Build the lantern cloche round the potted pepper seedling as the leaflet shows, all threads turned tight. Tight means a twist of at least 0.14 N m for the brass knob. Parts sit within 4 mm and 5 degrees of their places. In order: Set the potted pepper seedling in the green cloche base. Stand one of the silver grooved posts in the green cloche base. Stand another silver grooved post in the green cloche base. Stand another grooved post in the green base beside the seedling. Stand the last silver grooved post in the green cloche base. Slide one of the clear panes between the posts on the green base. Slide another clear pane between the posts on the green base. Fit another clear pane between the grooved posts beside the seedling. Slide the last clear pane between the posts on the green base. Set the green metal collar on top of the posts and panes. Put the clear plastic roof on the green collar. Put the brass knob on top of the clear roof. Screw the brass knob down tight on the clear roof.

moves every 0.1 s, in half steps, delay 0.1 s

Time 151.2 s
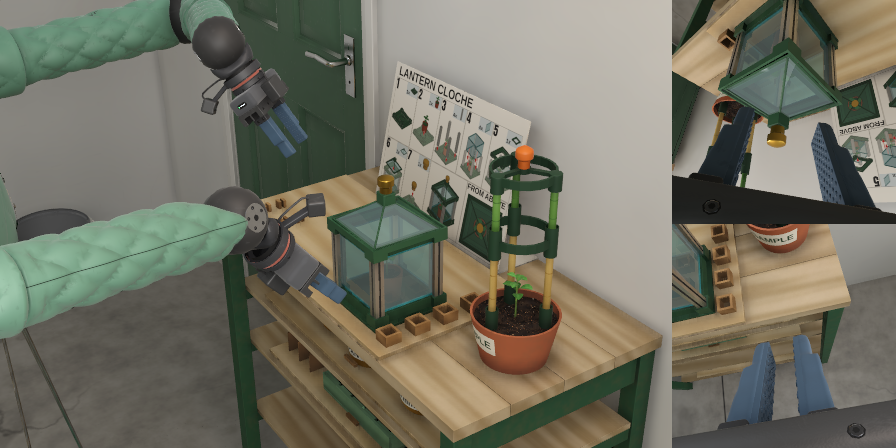C527 R496675547557574534551500414016e378610438 L480656636555582485533494594046e417632764

hold
hold
hold
hold
hold
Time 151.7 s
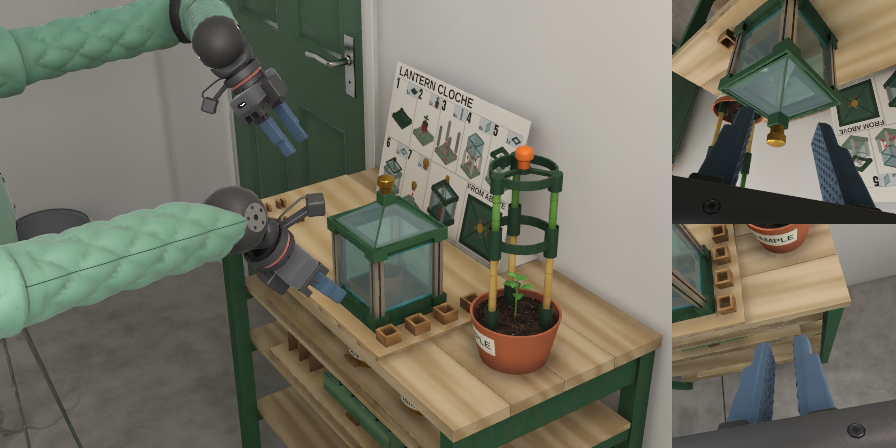C527 R496675547557574534551500414016e378610438 L480656636555582485534494594046e417632764

hold
hold
hold
hold
hold
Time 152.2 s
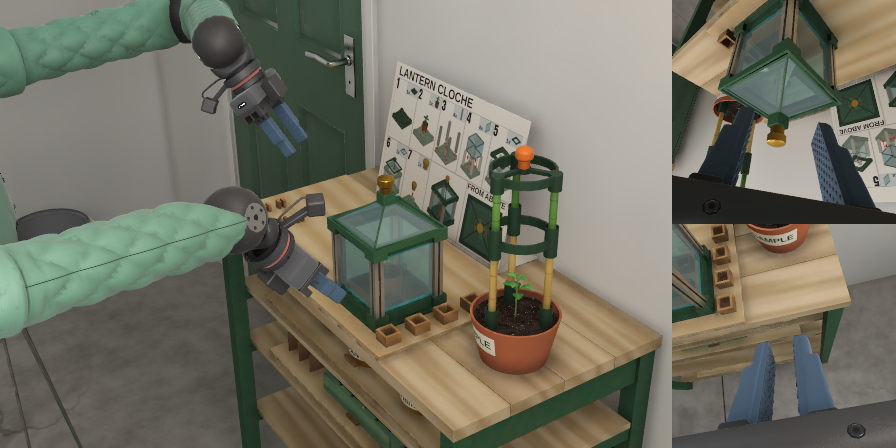C527 R496675547557574534551500414016e378610438 L480656636555582485534494594046e417632764

done
